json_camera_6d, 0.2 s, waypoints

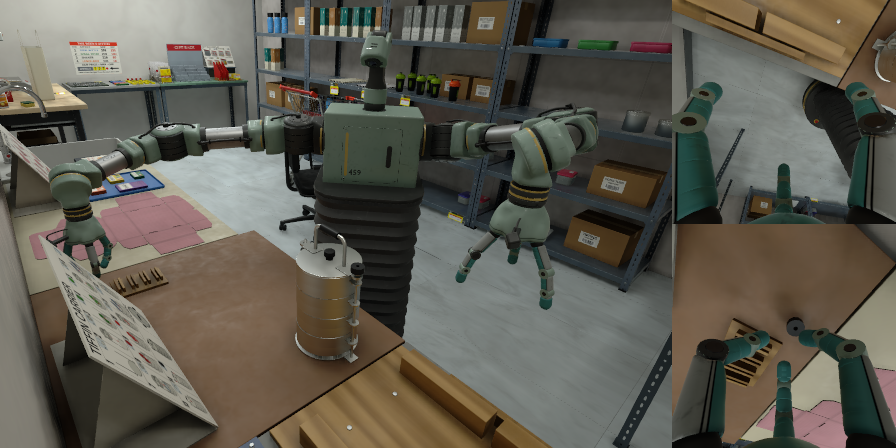R -634 117 1040, -3 90 43, -64 -35 68, 39, tips 0 -27 146, 24 14 147, -24 14 146. L 309 97 722, -4 90 44, -100 -4 -1, 142, tips 0 81 147, 70 -40 146, -70 -41 146. Base. Camera 1499, 4 -90 -43
{"right": {"position": [-0.634, 0.117, 1.040], "rotation": [-0.768, 0.257, -0.586, -0.640, -0.349, 0.685], "gripper": 0.039, "thumb": [0.000, -0.027, 0.146], "index": [0.024, 0.014, 0.147], "middle": [-0.024, 0.014, 0.146]}, "left": {"position": [0.309, 0.097, 0.722], "rotation": [-0.006, 0.435, -0.900, -0.999, -0.037, -0.011], "gripper": 0.142, "thumb": [0.000, 0.081, 0.147], "index": [0.070, -0.040, 0.146], "middle": [-0.070, -0.041, 0.146]}, "base": [0.000, 0.000, 0.000]}

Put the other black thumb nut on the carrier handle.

{"right": {"position": [-0.653, 0.117, 1.046], "rotation": [-0.759, 0.257, -0.599, -0.650, -0.351, 0.673], "gripper": 0.039, "thumb": [0.000, -0.027, 0.146], "index": [0.024, 0.014, 0.147], "middle": [-0.024, 0.014, 0.146]}, "left": {"position": [0.309, 0.097, 0.722], "rotation": [-0.006, 0.435, -0.900, -0.999, -0.038, -0.012], "gripper": 0.142, "thumb": [0.000, 0.080, 0.147], "index": [0.070, -0.040, 0.146], "middle": [-0.070, -0.041, 0.147]}, "base": [0.000, 0.000, 0.000]}
